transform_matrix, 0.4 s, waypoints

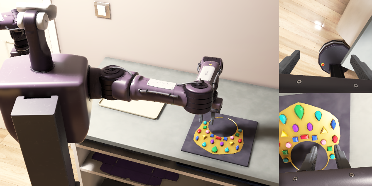R 242 -595 90, 0 0 -100, 36 93 0, 36. L 477 193 200, 0 0 -100, 0 -100 0, 110. Base. Camera -1090 -348 1320, 78 2 -63, 0 -100 -3
right matrix: -0.931 0.364 0.005 0.242 0.364 0.931 -0.004 -0.595 -0.006 -0.002 -1.000 0.090; gripper: 0.036
left matrix: 1.000 0.000 -0.003 0.477 0.000 -1.000 0.002 0.193 -0.003 -0.002 -1.000 0.200; gripper: 0.110
base: 0.000 0.000 0.000

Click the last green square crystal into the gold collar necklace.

right matrix: -0.933 0.361 0.000 0.190 0.361 0.933 0.002 -0.591 0.000 0.002 -1.000 0.140; gripper: 0.098
left matrix: 1.000 0.000 -0.001 0.477 0.000 -1.000 0.000 0.193 -0.001 0.000 -1.000 0.200
